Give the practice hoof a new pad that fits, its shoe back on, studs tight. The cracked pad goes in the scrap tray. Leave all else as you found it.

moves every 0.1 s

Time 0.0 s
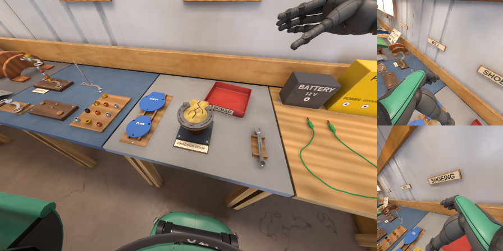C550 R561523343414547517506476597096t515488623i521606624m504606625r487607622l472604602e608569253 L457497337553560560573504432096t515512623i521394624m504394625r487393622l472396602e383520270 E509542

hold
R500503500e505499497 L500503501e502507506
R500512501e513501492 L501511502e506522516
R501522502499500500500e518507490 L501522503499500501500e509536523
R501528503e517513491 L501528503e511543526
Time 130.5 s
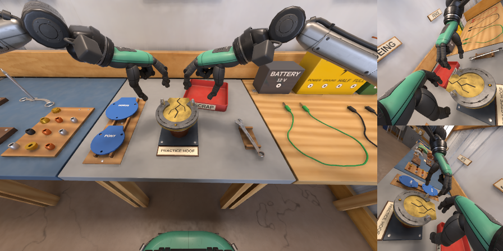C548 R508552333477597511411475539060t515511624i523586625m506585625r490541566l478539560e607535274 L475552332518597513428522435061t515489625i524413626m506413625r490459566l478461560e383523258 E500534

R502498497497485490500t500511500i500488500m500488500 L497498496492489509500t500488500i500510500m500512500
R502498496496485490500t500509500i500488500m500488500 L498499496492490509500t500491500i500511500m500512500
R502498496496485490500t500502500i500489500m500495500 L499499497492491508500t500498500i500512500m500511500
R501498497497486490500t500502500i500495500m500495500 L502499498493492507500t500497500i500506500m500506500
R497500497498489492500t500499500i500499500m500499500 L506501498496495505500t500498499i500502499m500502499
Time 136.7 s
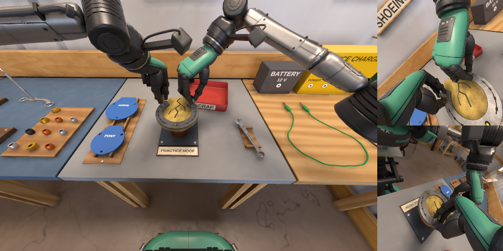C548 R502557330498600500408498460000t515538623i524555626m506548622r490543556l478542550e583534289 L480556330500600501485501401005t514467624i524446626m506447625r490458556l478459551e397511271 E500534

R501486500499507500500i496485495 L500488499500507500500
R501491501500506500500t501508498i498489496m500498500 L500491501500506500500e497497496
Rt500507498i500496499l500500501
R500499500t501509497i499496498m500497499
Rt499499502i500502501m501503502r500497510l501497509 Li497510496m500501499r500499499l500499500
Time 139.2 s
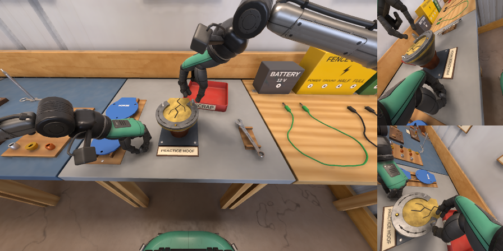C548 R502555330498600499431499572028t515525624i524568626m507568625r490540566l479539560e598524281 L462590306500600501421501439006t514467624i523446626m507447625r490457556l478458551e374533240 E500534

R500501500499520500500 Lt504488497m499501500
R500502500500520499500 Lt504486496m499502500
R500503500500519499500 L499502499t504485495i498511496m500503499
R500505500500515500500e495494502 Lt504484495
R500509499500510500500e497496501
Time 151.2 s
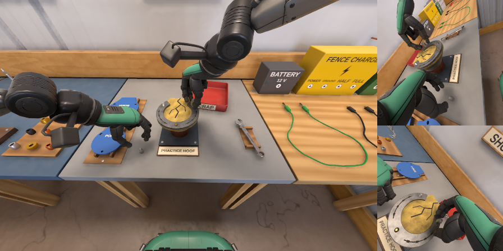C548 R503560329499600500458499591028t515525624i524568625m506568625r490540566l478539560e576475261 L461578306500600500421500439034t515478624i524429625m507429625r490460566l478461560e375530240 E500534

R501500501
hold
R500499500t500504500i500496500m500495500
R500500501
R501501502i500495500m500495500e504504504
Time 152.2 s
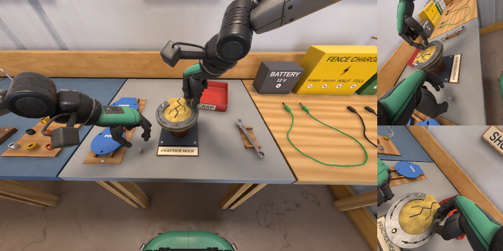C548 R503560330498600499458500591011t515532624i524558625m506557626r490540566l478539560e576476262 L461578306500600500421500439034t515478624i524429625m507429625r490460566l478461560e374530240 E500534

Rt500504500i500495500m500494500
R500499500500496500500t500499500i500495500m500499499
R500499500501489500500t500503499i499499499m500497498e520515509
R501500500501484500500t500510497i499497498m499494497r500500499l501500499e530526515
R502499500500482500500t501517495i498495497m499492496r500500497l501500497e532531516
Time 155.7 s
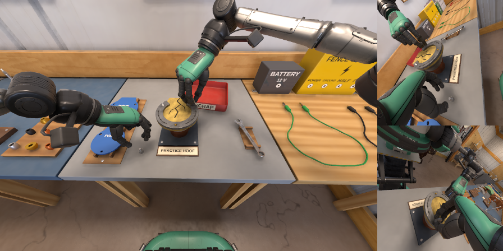C548 R503559330498600500424498435003t514536623i524555625m505554626r490543556l478542551e579518290 L461578306500600500421500439034t515478624i524429625m507429625r490460566l478461560e374530240 E500534

R499495501500486499500t501513495m500491495
R499494501500490500500
R500493500
R500491499500501500500
R500488499500508499500e506492496
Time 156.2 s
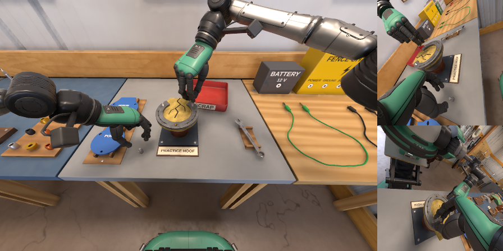C548 R503555330498600499431498428003t514536623i524554625m506554625r490543556l478542551e574518291 L461578306500600500421500439034t515478624i524429625m507429625r490460566l478461560e374530240 E500534

R500489499500510499500e508490495
R500493500500507500500
R500498500
Rt502514495
hold
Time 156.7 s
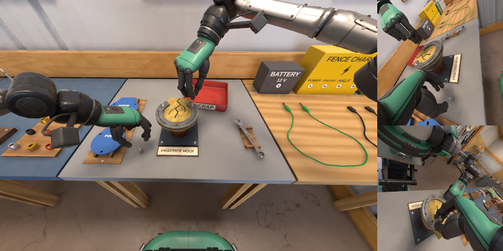C548 R503553330498600500425498434003t514536623i524554625m506553625r490543556l478542551e576516290 L461578306500600500421500439034t515478624i524429625m507429625r490460566l478461560e374530240 E500534

R502499498500502500500
R505499496500507500500
R509499495500513500500
R512499494500517500500
R513499494500520500500
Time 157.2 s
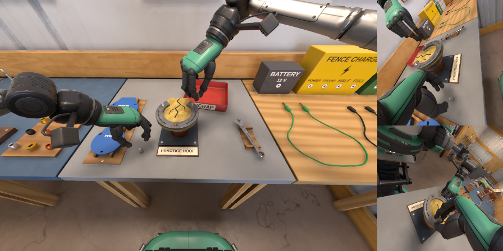C548 R507553328498600500414499450003t515536623i524554625m506553625r490543556l478542551e584515287 L461578306500600500421500439034t515478624i524429625m507429625r490460566l478461560e374530240 E500534

R513499493499520500500e529496484
R513499493499520500500e528494482
R513499493500520500500
R513500493500520500500
R513499493499520500500
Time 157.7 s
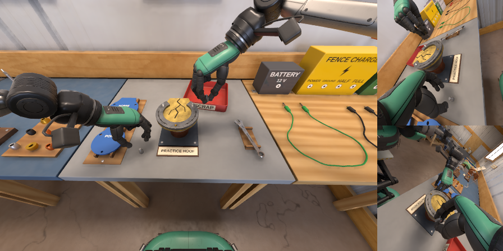C548 R513553325498600500401498484003t515536623i524554625m506553625r490543556l478542551e598514278 L461579306500600500421500439034t515478624i524429625m507429625r490460566l478461560e374530240 E500534

R513499493499520500500
R512499493500520500500t503513495m500491495e520494479
R512503493500520500500
R511509492500519500500
R509518492499519500500
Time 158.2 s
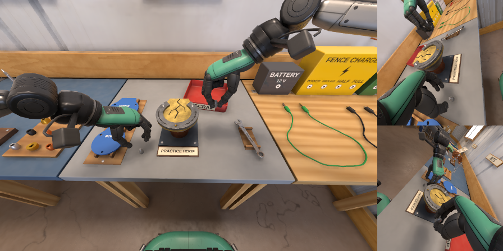C547 R519556321498600500402498519003t516535623i524554625m506552624r490543556l478542551e609513268 L461579306500600500421500439034t515478624i524429625m507429625r490460566l478461560e374531240 E500534

R508526492499520500500
R507533491499520500500t500514495
R506535491500520500500e510501486
R505536491500520499500
R505537491500520499500
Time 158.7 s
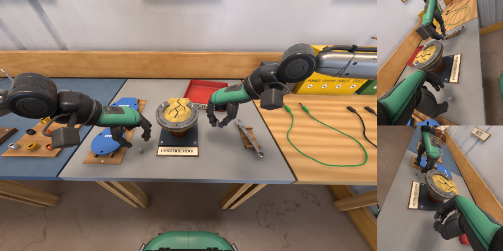C548 R523573317499600500415499552003t516535623i524554625m506552624r490543556l478542551e615514260 L461578306500600500421500439034t515478624i524429625m507429625r490460566l478461560e374530240 E500534

R504540492500516500500
R502541495500509501500
R501537498500504500500
R500526500
R500514500
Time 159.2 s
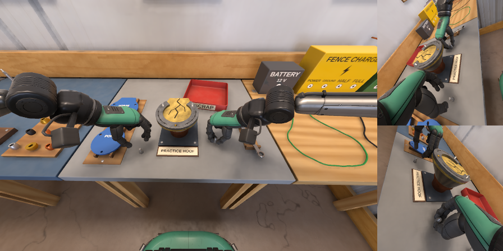C548 R523590315498600500422499562003t516535623i524554625m506552624r490543556l478542551e615519261 L461578306500600500421500439034t515478624i524429625m507429625r490460566l478461560e374530240 E500534

hold
Ri499494498m499493496
hold
hold
R500502499t500508498i499497499m500496498
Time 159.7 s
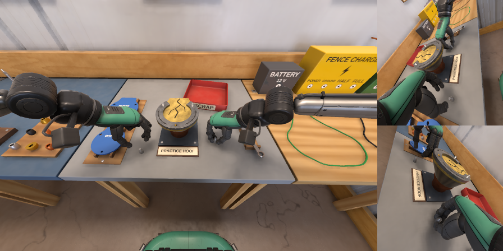C548 R523590315498600500422498562003t516535623i524554625m505552624r490543556l478542551e615519262 L461579306500600500421500439034t515478624i524429625m507429625r490460566l478461560e374530240 E500534

R500500499t500501500i499500500m501500500
Rt500499500i500501500m501501500
R501500500t500498500i500502500m500501500
Rt500498500i500502500m500502500
Rt500497500i500503500m500503500
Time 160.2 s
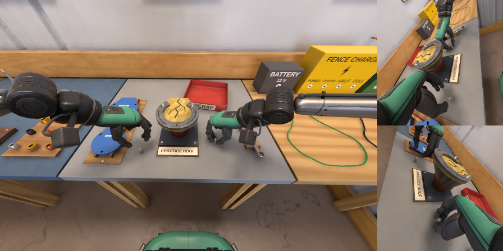C548 R523590315498600500422499562008t516533623i524557625m506555625r490543556l478542551e615519261 L461578306500600500421500439034t515478624i524429625m507429625r490460566l478461560e374530240 E500534

R500498500t500491500i501511500m500513500r500499502l500499501
R500496500t500484501i501517500m500519500r500500504l501498504
R500492500t499487501i499514500m500514500r500499504l501497504
R500488500t499496500i499506500m500506500r500498506l500499504
R500484500t500502500i499500500r500498505l500500503
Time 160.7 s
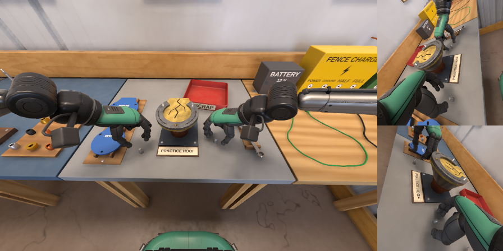C548 R523586315499600500422499562038t515520624i524573625m506572625r490541562l478540556e616518261 L461578306500600500421500439034t515478624i524429625m507429625r490460566l478461560e374530240 E500534

R500482500t500503500m500499500r500500503l500500503
R501480500r500500502
R500480500r500500502
R500488500l501500501
R500495500l501500501
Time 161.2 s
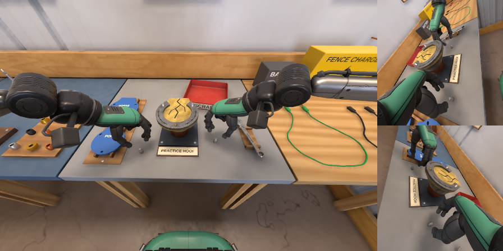C548 R524579315499600500422499562035t515522624i524572625m506571625r490541566l478539559e616517259 L461578306500600500421500439034t515478624i524429625m507429625r490460566l478461560e374530240 E500534

hold
hold
R501488500500499501500 L499487500500506500500
R502474499500497501500 L498473499501511499500
R503461500501495501500e503492491 L498461499501516499500
R504456499501495501500e502490491 L497457499501518499500
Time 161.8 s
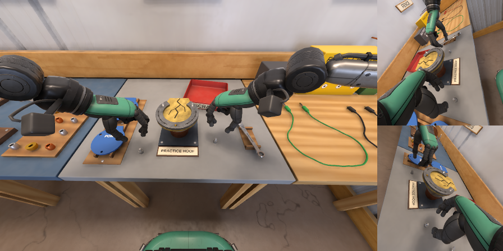C548 R524569315498600500419498559035t515522624i524572625m506571625r490541566l479539559e617515257 L461569305501600501413501450034t515478624i524429625m507429625r490460566l478461560e374529240 E500534

R504458500501495501500 L497459500500517499500
R503467500 L498466500500514499500
R501482499500498500500 L499480500500508499500
R500493500
hold
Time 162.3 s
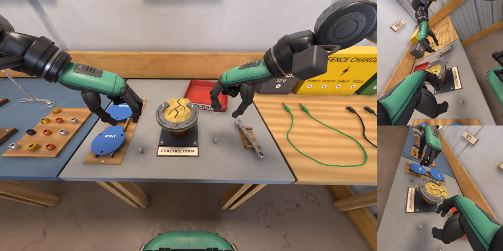C548 R525556315497600501417496555035t515522624i524572625m506571625r490541566l479539559e618513255 L460556306502600501405503468034t515478624i524429625m507429625r490460566l478461560e375526243 E500534

R500500500
hold
Lt500504501i499495501m499503498
Lt500514502i497484502m498516487
Lt500525501i494476501m499526469
Lt500529498i493475498m500523461
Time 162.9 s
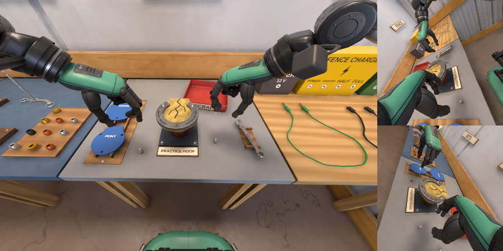C548 R526556315497600501417497555035t515522624i524572625m506571625r490541566l479539559e618513255 L460556306502600501405503468047t515491626i521413627m505446610r490460566l478461560e375526243 E500534

Lt500521497i494482496m501510469
Lm501502481
hold
Lm500500495
hold
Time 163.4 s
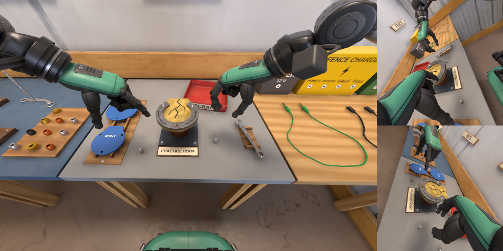C548 R526556315497600501417497555035t515522624i524572625m506571625r490541566l479539559e618513255 L460556306502600501405503468071t515512623i515395623m506457575r490460566l478461560e375526243 E500534

Rt500497501i500505502m500496498
Rt499487502i497516502m499484488
Rt499475500i494526500m500473468
Rt500471498i493526497m500478459
Ri494518496m501489468
